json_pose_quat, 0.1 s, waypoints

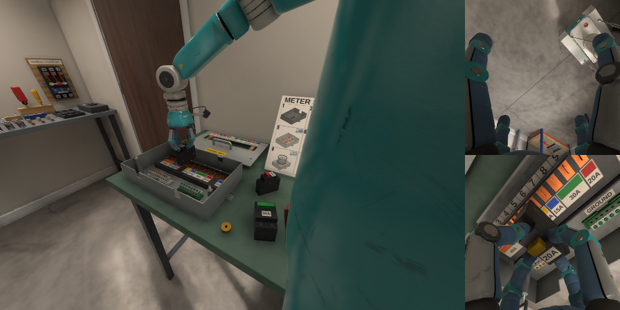R 519 -424 122, 0 -1 -100, 0 100 -1, 40, tips 0 -26 122, 15 0 122, 0 27 121, -15 0 122. L 494 218 447, 0 0 -100, 0 -100 0, 126, tips 0 73 123, 73 0 123, 0 -73 123, -73 0 123. Base. Head -60 30. Camera 122 -78 368, 43 -75 -50, -87 -50 0
{"right": {"position": [0.519, -0.424, 0.122], "rotation": [0.002, 0.000, 1.000, -0.003], "gripper": 0.040, "thumb": [0.000, -0.026, 0.122], "index": [0.015, 0.000, 0.122], "middle": [0.000, 0.027, 0.121], "ring": [-0.015, 0.000, 0.122]}, "left": {"position": [0.494, 0.218, 0.447], "rotation": [0.000, 1.000, 0.000, -0.001], "gripper": 0.126, "thumb": [0.000, 0.073, 0.123], "index": [0.073, 0.000, 0.123], "middle": [0.000, -0.073, 0.123], "ring": [-0.073, 0.000, 0.123]}, "base": [0.000, 0.000, 0.000], "head": [-1.047, 0.523]}

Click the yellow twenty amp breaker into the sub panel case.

{"right": {"position": [0.519, -0.424, 0.105], "rotation": [0.004, -0.001, 1.000, -0.003], "gripper": 0.026, "thumb": [0.000, 0.012, 0.092], "index": [-0.030, 0.001, 0.068], "middle": [0.000, -0.022, 0.076], "ring": [0.031, 0.000, 0.066]}, "left": {"position": [0.494, 0.217, 0.446], "rotation": [0.000, 1.000, 0.000, 0.000]}, "head": [-1.034, 0.522]}
